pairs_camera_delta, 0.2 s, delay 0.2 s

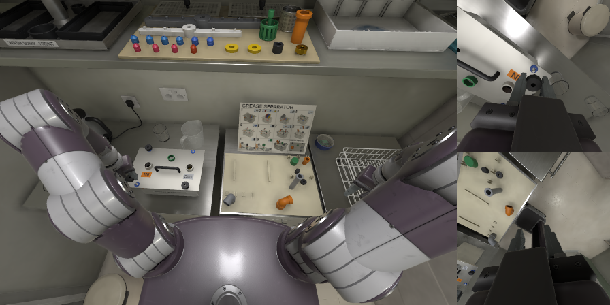R 404 141 561, 0 55 83, 69 60 -40, 42. L -407 106 736, 0 55 84, -92 34 -22, 31. Base. Camera 902, 0 -56 -83

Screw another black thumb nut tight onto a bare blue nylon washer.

R: position x=+0 y=+0 z=+0 rotation rx=+0.0 ry=-0.1 rz=+0.0 | L: position x=+1 y=+11 z=+17 grip=-31 | base forward=+0 left=+0 turn_left=+0.0
